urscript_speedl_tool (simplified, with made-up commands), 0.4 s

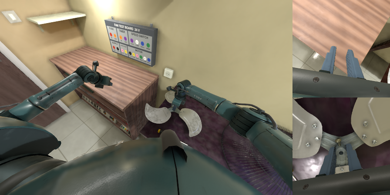R 205 581 415, -2 100 2, 53 0 85, 23. L -251 435 504, 12 79 60, 98 -1 -19, 23. Base. Head 11 49. Camera 1395, 0 75 66, 100 0 0

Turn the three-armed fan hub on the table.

right: speedl(in_tool([-0.158, -0.040, -0.004, 0.01, -0.01, 0.65]), a=5)
right: rq_move(225)
left: speedl(in_tool([0.000, 0.000, 0.000, 0.00, 0.00, 0.00]), a=5)
left: rq_move(202)
set_base([0.000, 0.000, 0.000])
set_head([0.00, 0.00])
